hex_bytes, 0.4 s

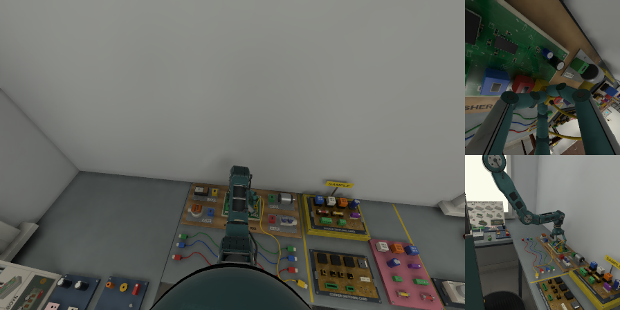R 91 790 402, 54 84 -6, 83 -54 -11, 5, tips 0 0 145, 14 8 150, -14 8 150. Base. Camera 845, 0 74 67, 100 0 0

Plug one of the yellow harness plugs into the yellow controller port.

81485F77D800800800F0E80079383A93D8B98BD6D389D8B8800800800
